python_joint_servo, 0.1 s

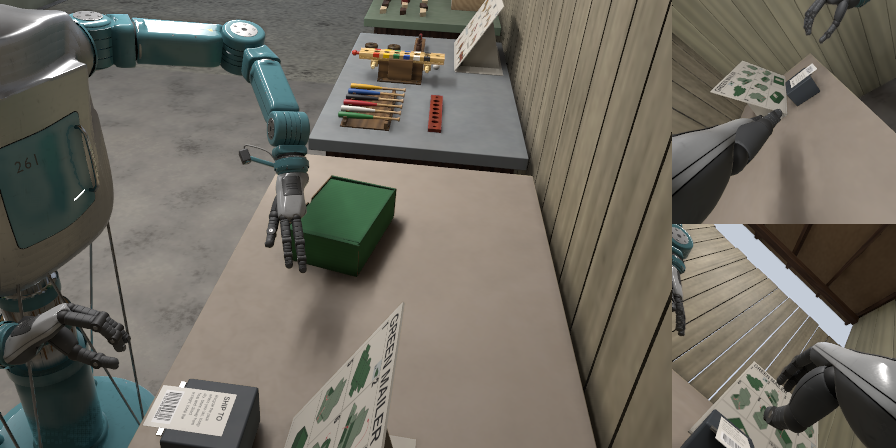R joints 10 66 -58 123 -88 -57 129, 440 -240 161, 88 21 -42, 41 10 91, 34, tips 15 22 125, 21 71 125, 4 71 125. L joints 90 45 -102 94 93 -35 -14, 535 142 123, 3 -4 -100, -52 85 -5, 30, tips 56 -103 75, 27 -143 97, 4 -153 102. Torso joints 308. Base. Camera 940 -731 777, -29 80 -53, 94 35 3
right.servo_j([0.183, 1.156, -1.011, 2.141, -1.537, -0.999, 2.259])
right.gripper.move(0.034)
right.move_thumb(0.015, 0.022, 0.125)
right.move_index(0.021, 0.071, 0.125)
right.move_middle(0.004, 0.071, 0.125)
left.servo_j([1.574, 0.785, -1.773, 1.638, 1.621, -0.605, -0.242])
left.gripper.move(0.030)
left.move_thumb(0.056, -0.103, 0.075)
left.move_index(0.027, -0.143, 0.097)
left.move_middle(0.004, -0.153, 0.102)
torso.move(0.308)
base.move(0.000, 0.000, 0.000)

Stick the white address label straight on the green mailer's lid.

right.servo_j([0.181, 1.144, -1.016, 2.117, -1.555, -1.001, 2.275])
right.move_thumb(0.015, 0.023, 0.124)
right.move_index(0.021, 0.071, 0.126)
right.move_middle(0.004, 0.071, 0.126)
left.move_index(0.027, -0.142, 0.098)
